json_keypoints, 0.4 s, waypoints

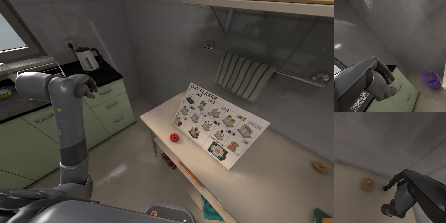R 367 -721 129, -1 0 -100, 41 -91 -1, 29, tips 17 15 123, 26 77 125, 6 44 74, -13 40 66. L 500 421 317, 32 10 -94, -91 -24 -34, 14, tips 16 -31 123, 25 -62 124, 6 -62 124, -13 -40 66. Base. Camera 129 13 649, 68 11 -73, 16 -99 0
{"right": {"points": [368.0, -721.9, 249.1, 357.1, -699.1, 129.3, 377.3, -743.5, 129.0], "thumb": [16.8, 15.1, 123.2], "index": [26.3, 77.2, 125.0], "middle": [5.6, 43.6, 74.4], "ring": [-13.1, 40.1, 66.4]}, "left": {"points": [460.9, 408.6, 429.9, 484.4, 416.5, 311.3, 515.4, 424.6, 322.9], "thumb": [16.2, -31.4, 123.4], "index": [24.9, -62.1, 124.3], "middle": [5.6, -62.0, 123.9], "ring": [-13.1, -40.0, 66.2]}, "base": [0.0, 0.0, 0.000]}

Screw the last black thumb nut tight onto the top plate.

{"right": {"points": [354.5, -803.3, 203.0, 344.3, -781.1, 83.0, 363.7, -826.0, 83.0], "thumb": [16.9, 15.0, 123.3], "index": [25.9, 76.7, 125.0], "middle": [5.6, 43.7, 73.9], "ring": [-13.2, 40.1, 66.5]}, "left": {"points": [461.1, 408.5, 430.0, 484.4, 416.5, 311.3, 515.6, 424.6, 322.9], "thumb": [16.3, -30.6, 123.5], "index": [25.2, -62.1, 124.3], "middle": [5.6, -61.5, 123.9], "ring": [-13.2, -39.9, 66.0]}}
